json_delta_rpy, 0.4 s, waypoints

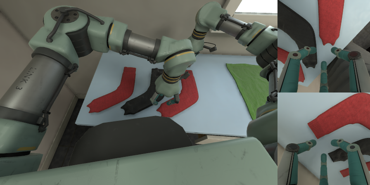R 560 -358 927, 0 1 -100, -32 95 0, 46, tips 0 -32 146, 27 16 147, -27 16 147. L 331 -153 927, 0 1 -100, -63 -78 -1, 46, tips 0 31 147, 27 -15 147, -27 -15 147. Base. Head -8 56. Camera 97 -13 1363, 55 -8 -83, -14 -99 0

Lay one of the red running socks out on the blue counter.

{"right": {"position": {"x": -10.0, "y": -41.2, "z": -22.7}, "rotation": {"roll": -0.1, "pitch": 0.1, "yaw": 0.0}, "thumb": {"thumb_x": 0.0, "thumb_y": -1.1, "thumb_z": 0.8}, "index": {"index_x": 0.2, "index_y": 0.5, "index_z": 0.3}, "middle": {"middle_x": -0.3, "middle_y": 0.3, "middle_z": 0.1}}, "left": {"position": {"x": -11.2, "y": -41.9, "z": -22.2}, "rotation": {"roll": -0.6, "pitch": -0.2, "yaw": -0.6}, "index": {"index_x": 0.2, "index_y": -0.6, "index_z": 0.3}, "middle": {"middle_x": -0.2, "middle_y": 0.0, "middle_z": 0.7}}, "base": {"forward": -0.2, "left": -0.7, "turn_left": 0.0}, "head": {"pan": -0.1, "tilt": 0.0}}
